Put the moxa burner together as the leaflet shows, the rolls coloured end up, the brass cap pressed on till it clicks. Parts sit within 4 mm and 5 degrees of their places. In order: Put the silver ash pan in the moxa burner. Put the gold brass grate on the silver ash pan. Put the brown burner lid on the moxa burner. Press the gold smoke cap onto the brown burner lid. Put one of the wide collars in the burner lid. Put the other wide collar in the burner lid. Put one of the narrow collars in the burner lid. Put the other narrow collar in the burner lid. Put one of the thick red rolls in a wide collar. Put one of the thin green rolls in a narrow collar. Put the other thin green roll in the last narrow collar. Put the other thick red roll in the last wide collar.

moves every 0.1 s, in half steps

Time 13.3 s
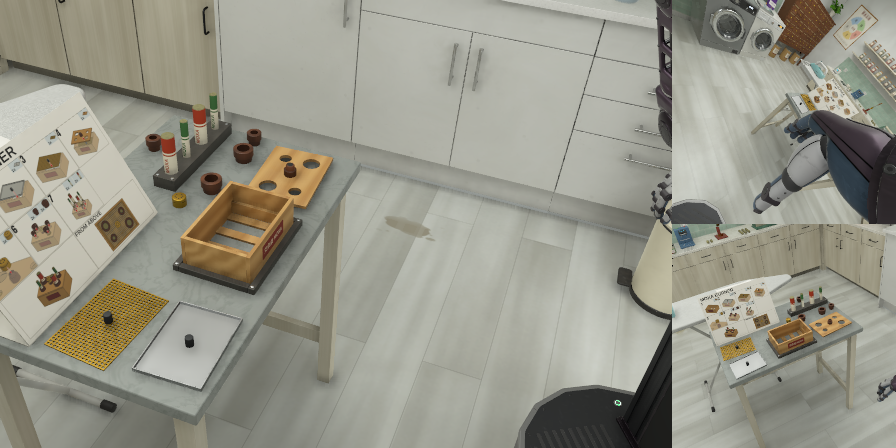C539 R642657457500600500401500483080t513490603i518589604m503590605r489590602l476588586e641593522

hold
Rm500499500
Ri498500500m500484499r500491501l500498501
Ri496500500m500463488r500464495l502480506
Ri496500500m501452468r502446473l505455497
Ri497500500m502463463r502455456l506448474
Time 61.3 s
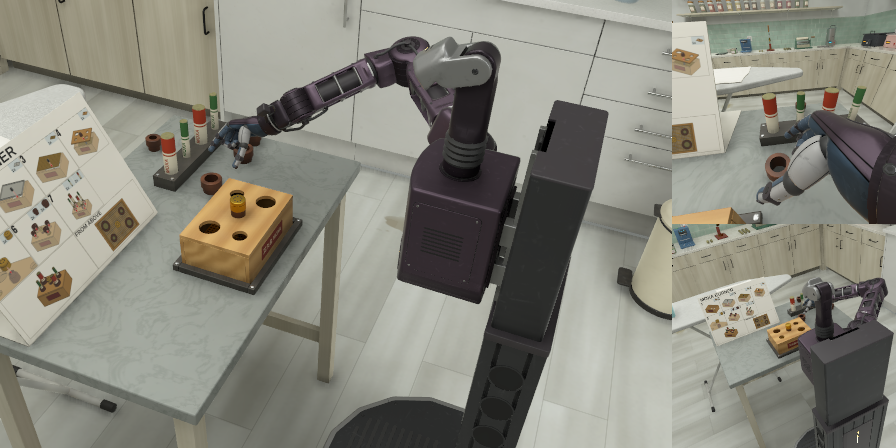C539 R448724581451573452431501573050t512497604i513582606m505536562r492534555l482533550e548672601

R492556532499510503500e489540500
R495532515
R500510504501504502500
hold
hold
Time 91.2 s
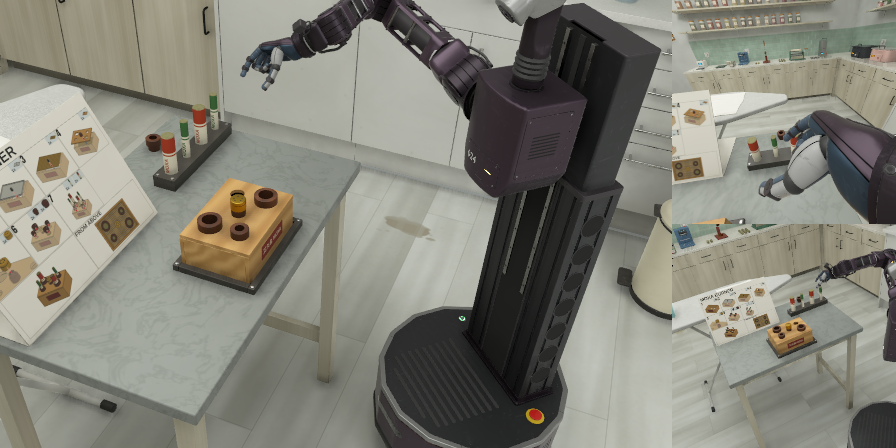C539 R465681593451572450429500571041t513503605i513576606m505537562r492533555l482533549e532659659

B472433583
B472434581
B473436579
B474439576
B475441573
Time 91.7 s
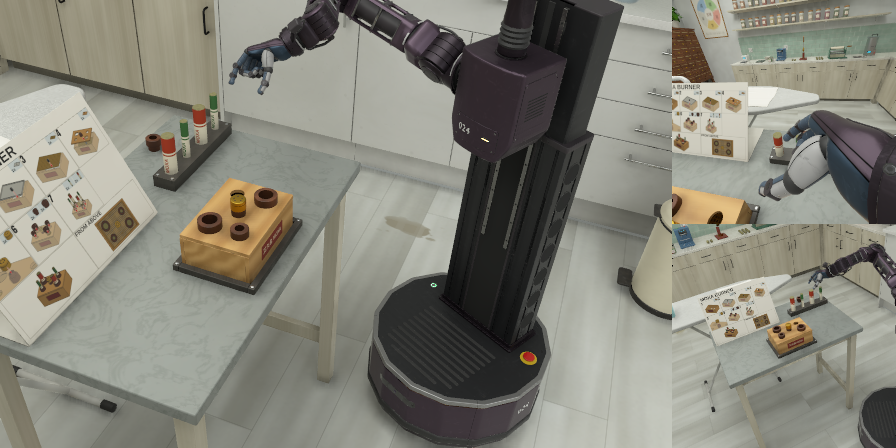C539 R461681586467571438412500547041t513503605i513576606m505537562r492533555l482533549e506659668

B476445568
B478449563
B479453558
B481457553
B483463547
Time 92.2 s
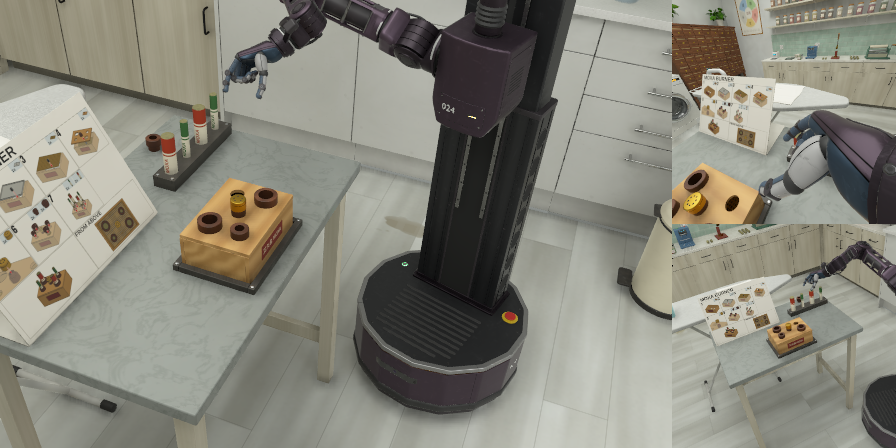C539 R460681580482572432403500526041t513503605i513576606m505537562r492533555l482533549e486659670

B485467541
B487472534
B489478527
B492484521
B495490514
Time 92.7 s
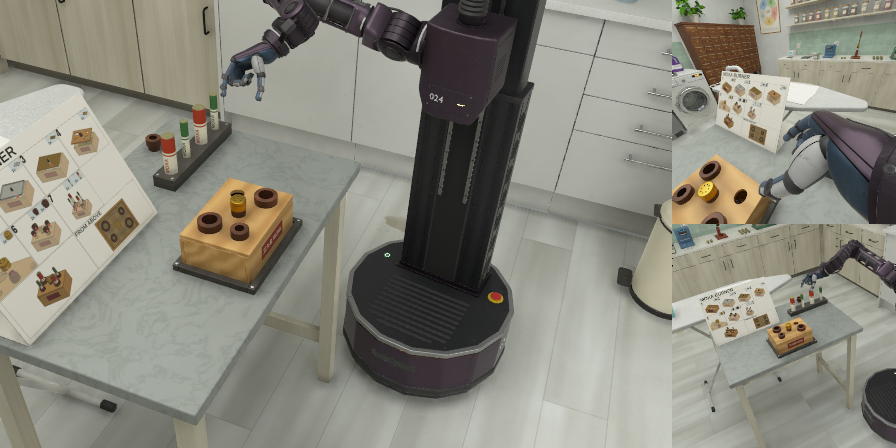C539 R460681577490572431401500515041t513503605i513576606m505537562r492533555l482533549e475659669

hold
hold
hold
hold
hold
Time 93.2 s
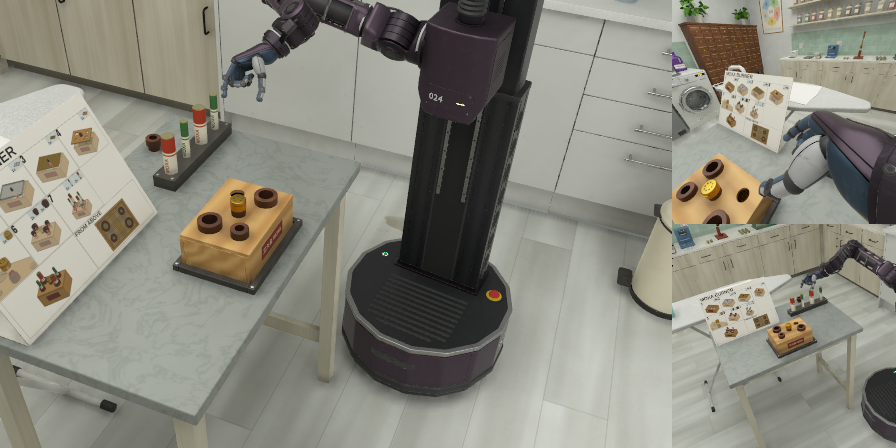C539 R460681576491572431401500513041t513503605i513576606m505537562r492533555l482533549e474659669

E494500
E473500
E442500
E413500
E401500
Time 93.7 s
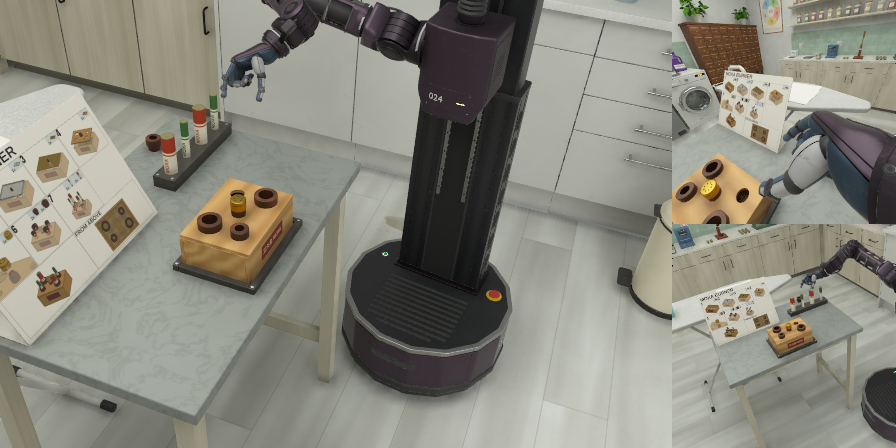C539 R460681576491572431401500513041t513503605i513576606m505537562r492533555l482533549e474659669

E410500
E439500
hold
hold
hold
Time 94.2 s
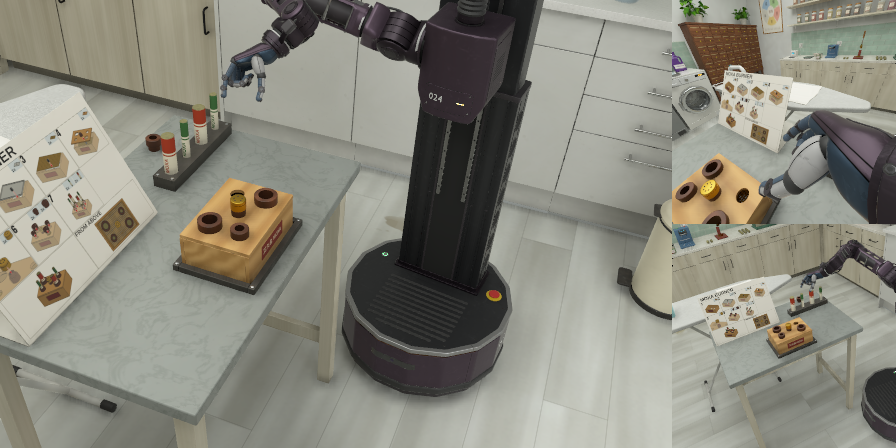C539 R460681576491572431401500513041t513503605i513576606m505537562r492533555l482533549e474659669

hold
hold
hold
R482502517
R458506538
R437510557
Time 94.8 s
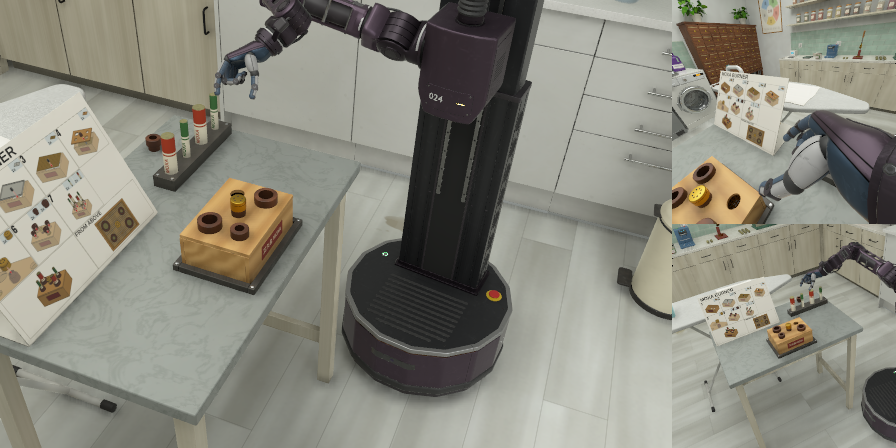C539 R455682581491572431401500513041t513503605i513576606m505537562r492533555l482533549e474663673

R426512567500498500500
R422512570
R421514571499498502500
R419518570
R420524570
